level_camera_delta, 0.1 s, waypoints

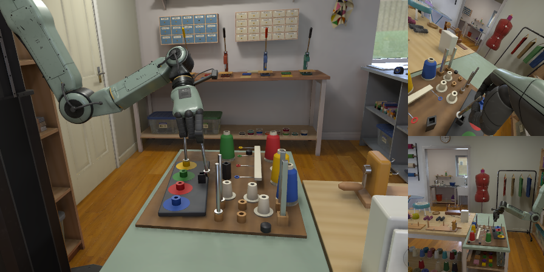R -23 274 772, 13 99 -7, 2 -8 -100, 0, tips 23 43 128, 24 68 131, 8 52 81, -13 50 73. Camera 1282, -1 31 95, 100 4 0

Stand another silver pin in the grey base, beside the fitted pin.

R500500500500500500500t500502499i500498499m500500500r500500500
